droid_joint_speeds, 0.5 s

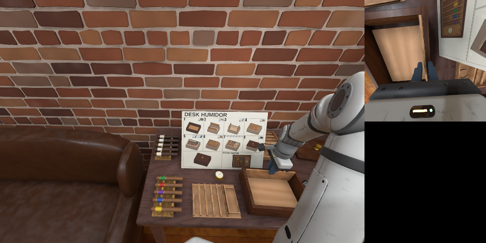R joints 12 25 118 0 36 -115, 510 -97 87, 2 -1 -100, 98 22 1, 15. Torso joints 445. Base. Camera 5 175 707, 74 22 -64, 29 -96 0

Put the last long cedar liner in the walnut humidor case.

[0.03, -0.08, -0.05, 0.00, 0.13, 0.02, 0.88, 0.000, 0.000, 0.000, 0.000]
